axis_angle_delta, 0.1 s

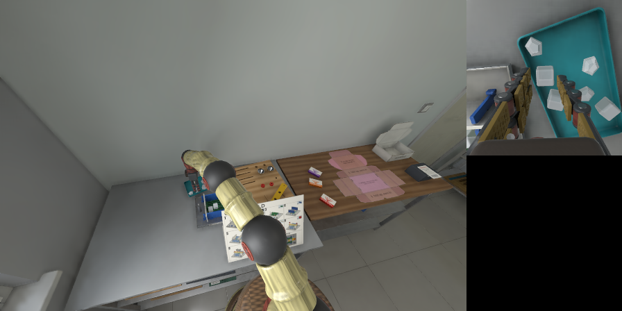R 724 363 921, -1 0 -100, 100 8 -1, 37. Base. Camera 63 189 1833, 71 -8 -70, -10 -99 0

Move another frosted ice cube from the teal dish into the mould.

position: 0.1 0.1 -0.3
base: 0.0 0.0 0.0
